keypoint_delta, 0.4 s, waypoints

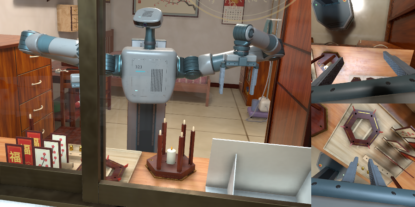R -260 423 1252, 1 100 0, -94 1 -35, 32. L 374 333 1378, 0 100 0, 100 0 5, 128. Base. Camera 655, 1 28 96, 100 -4 0

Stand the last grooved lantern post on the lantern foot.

R326504547501500483494499518 L500500500 B500500500
